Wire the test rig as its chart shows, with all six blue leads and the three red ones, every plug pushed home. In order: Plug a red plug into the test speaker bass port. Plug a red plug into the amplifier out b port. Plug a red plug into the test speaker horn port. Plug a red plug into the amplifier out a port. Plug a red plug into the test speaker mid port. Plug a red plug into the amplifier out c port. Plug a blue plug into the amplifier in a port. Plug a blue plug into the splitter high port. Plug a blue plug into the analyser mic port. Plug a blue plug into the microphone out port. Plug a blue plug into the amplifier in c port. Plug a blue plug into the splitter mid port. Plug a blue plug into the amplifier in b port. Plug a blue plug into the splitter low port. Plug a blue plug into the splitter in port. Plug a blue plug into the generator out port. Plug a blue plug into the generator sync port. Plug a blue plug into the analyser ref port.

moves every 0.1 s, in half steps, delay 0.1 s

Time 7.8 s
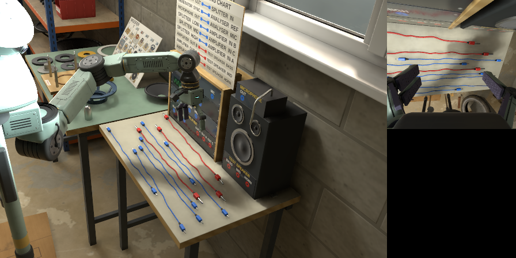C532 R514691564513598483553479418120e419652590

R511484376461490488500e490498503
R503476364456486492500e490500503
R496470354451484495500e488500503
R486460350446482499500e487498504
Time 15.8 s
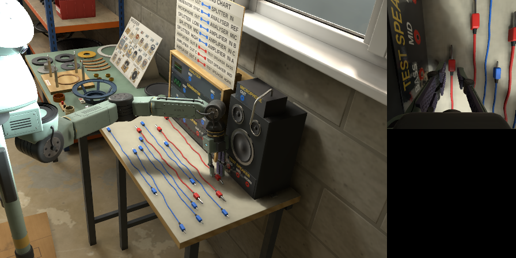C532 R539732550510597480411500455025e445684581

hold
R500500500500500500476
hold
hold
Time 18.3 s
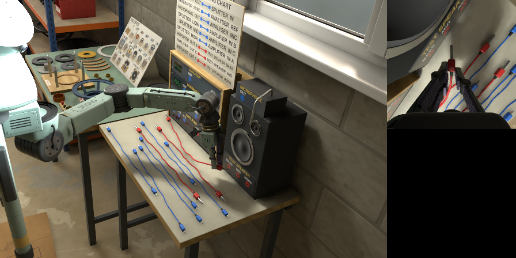C532 R536720548520598491462500407014e440677584

R496486495500462500500e501478498
R496488495500462500500
R495492495500462500500
R494492493500462500500
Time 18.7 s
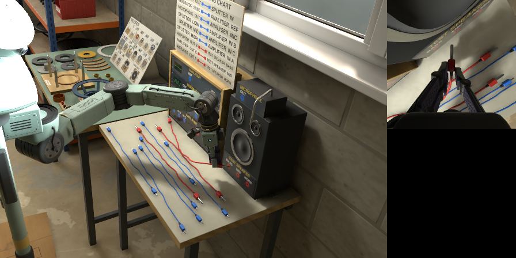C532 R536718547521598497489500401014e440673584

R493498491501462502500
R496502493501462502500
R496506493500460500500
R494508493500462500500e505492496
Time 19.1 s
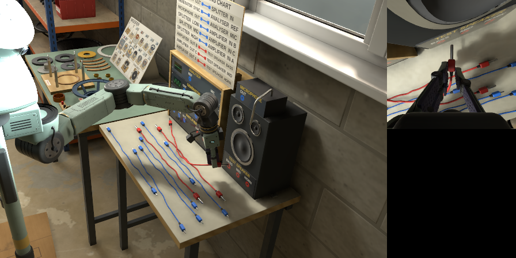C532 R535717546521598504517500401014e442672583

R494510493498462501500e505492496
R496510495498464501500
R499516498500468500500
R505518503500476500500
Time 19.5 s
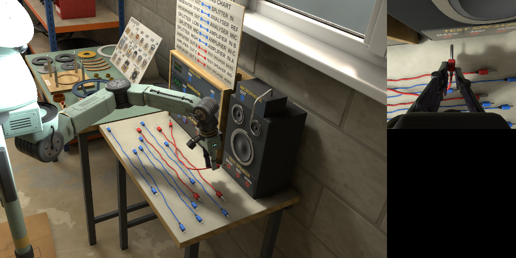C532 R534720545519598508543499410014e443671582

R512522507500486500500
R517520510500494500500
R512514507
hold
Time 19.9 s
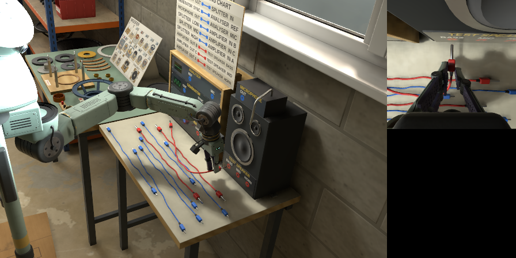C532 R536724546518598510551500414014e445672581

hold
hold
R507500502
R512500507
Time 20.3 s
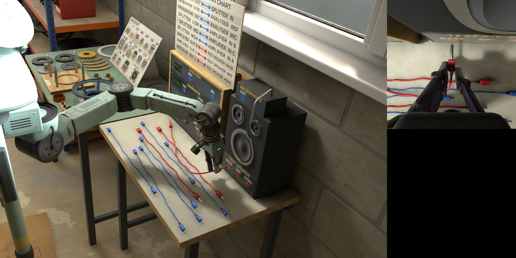C532 R536724546518598510551499414014e445673581

R515500508
R515500508502500499500
R517500510
R520500511
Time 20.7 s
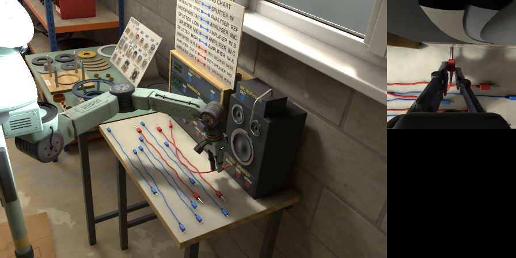C532 R539724548518598511551500414014e447673580

R520500511499500498500
R522500512e507496494
R522500512501500498500e510490491
R527502515503500495500e509496493
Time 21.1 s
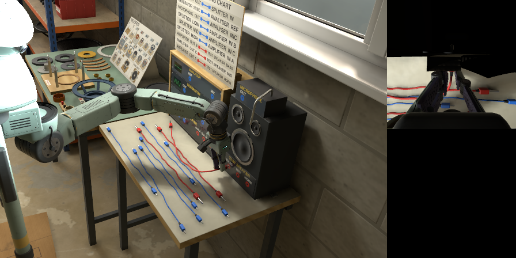C532 R542724549517598510551500414014e449673578

hold
R512500507
hold
hold
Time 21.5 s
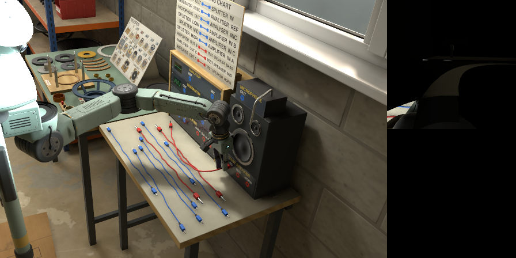C532 R544724551518598511551500414014e450672577

R505498503501500498500
R500498500499500498500
R498500499
hold
hold
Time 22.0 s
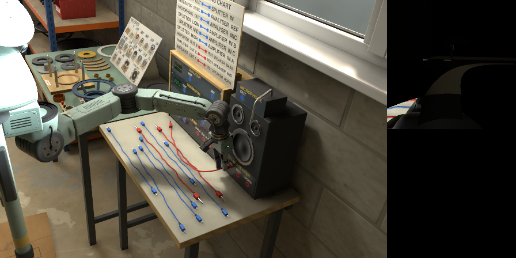C532 R544724551518598511551500414014e449673577

R499498498501500502510
hold
hold
hold
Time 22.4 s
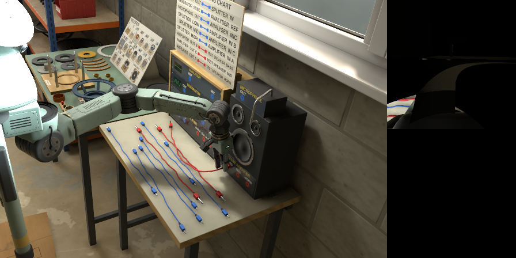C532 R544724550518598511551500414024e450672577

R498498501
R488486493
R474472489500498500500
R457466502500492500500
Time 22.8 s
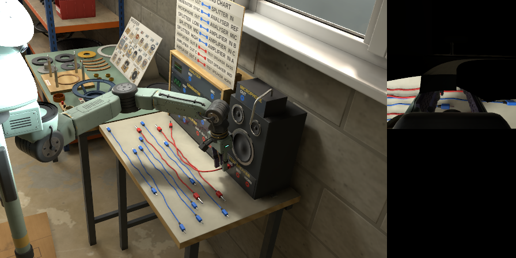C532 R543722549518598511551500414024e449672577

R447466525500484500500
R444472558500474500500e444482537
R444478582498468501500e441480535
R444480597498464501500
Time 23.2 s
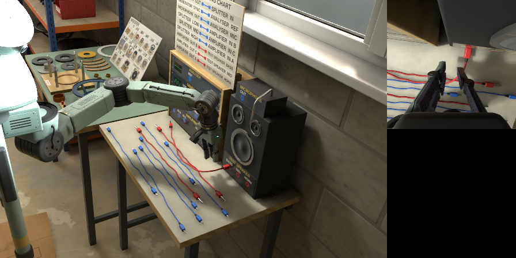C532 R532716557517598514563500422024e441669583

R447482598500464500500
R447490600501462502500e442496529
R447500598501462502500e444494524
R449506600500462500500e444496522
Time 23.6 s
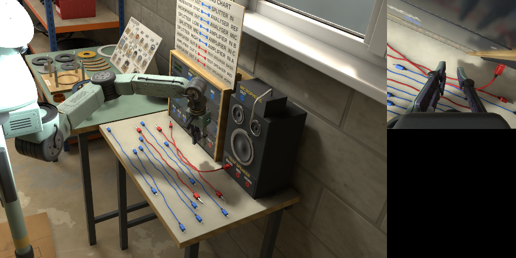C532 R521713577513598517581500441024e428667590

R449512598500464500500
R451516597501464502500
R451522597501464502500
R451522597500464500500e458506512
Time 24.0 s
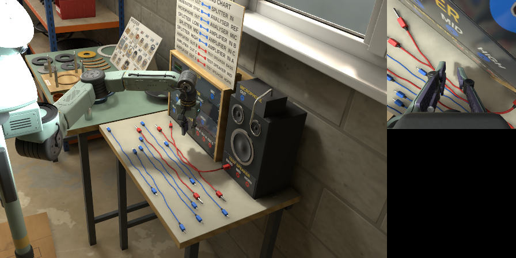C532 R510716598507598519594500465024e417668594

R449522600500462500500
R449522598502462499500
R452524593502464499500
R455522583500468500500e474508505
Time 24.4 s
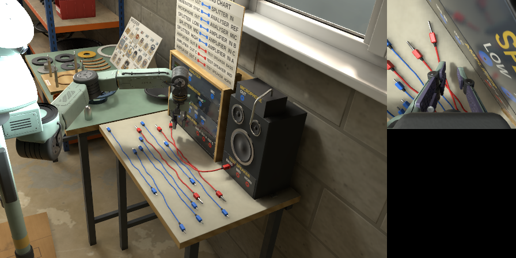C532 R499720618502598521600499491024e409670597

R461518574500472500500e487502504
R473512551502480501500
R481510535502486501500
R491504519
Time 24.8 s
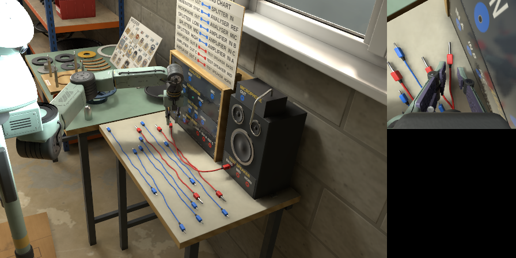C532 R492724632498598521600500509024e406672597

hold
hold
hold
R500512500
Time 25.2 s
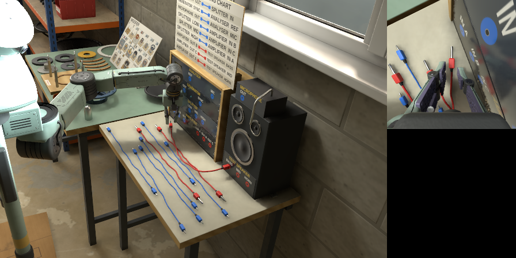C532 R491724633498598521599500511024e406672598

R500526500502500499500
R500532500
R499526498502502499500
R499522498
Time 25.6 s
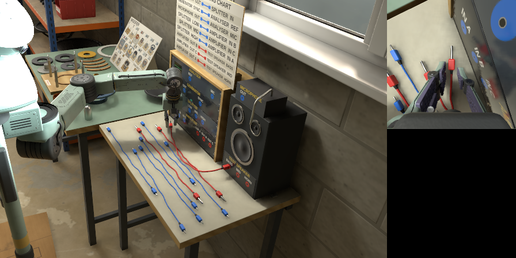C532 R491729633498598522599500511024e405675598

R500520500
R500514500
hold
hold
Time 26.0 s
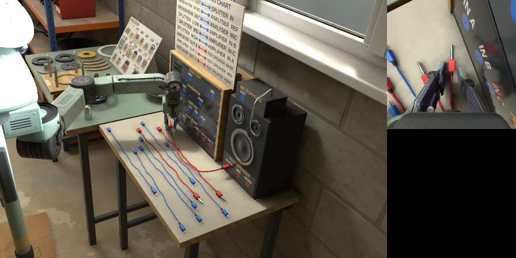C532 R491733633498597522599500510024e405677598

R500500500500500500476
hold
hold
hold
hold
